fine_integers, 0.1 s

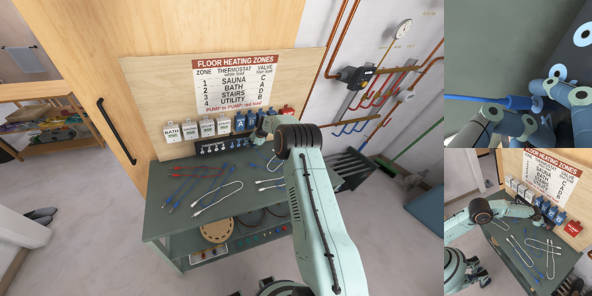R 702 -220 50, 40 -3 -92, 91 -7 40, 38, tips 0 29 102, 23 10 144, -24 12 143. Base. Camera 51 186 685, 72 -21 -66, -28 -96 0
70246,-21969,4995,20675,19058,4013,3764,0,2875,10244,2257,1023,14446,-2414,1194,14340,0,0,0

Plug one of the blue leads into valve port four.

70150,-21940,5195,20675,19058,4013,4763,0,2867,10253,3012,2586,14675,-2408,1178,14346,6,-2,1
